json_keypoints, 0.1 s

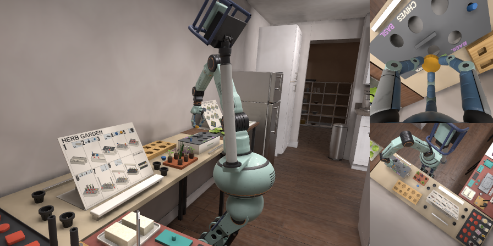R 361 -267 161, 1 1 -100, 91 42 1, 33, tips 0 -26 146, 22 12 146, -20 11 146. Base. Camera -456 1254 517, 51 -84 -19, -85 -52 3
{"arm": {"points": [360.0, -268.2, 281.2, 337.0, -278.3, 160.9, 385.0, -256.0, 161.5], "thumb": [0.0, -25.6, 145.6], "index": [21.8, 12.5, 145.9], "middle": [-19.9, 10.9, 146.0]}, "base": [0.0, 0.0, 0.000]}

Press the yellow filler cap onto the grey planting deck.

{"arm": {"points": [354.7, -327.6, 281.2, 337.9, -335.9, 161.1, 373.1, -320.2, 161.3], "thumb": [0.0, -0.5, 133.2], "index": [-10.7, -6.1, 124.5], "middle": [12.1, -6.2, 124.0]}}
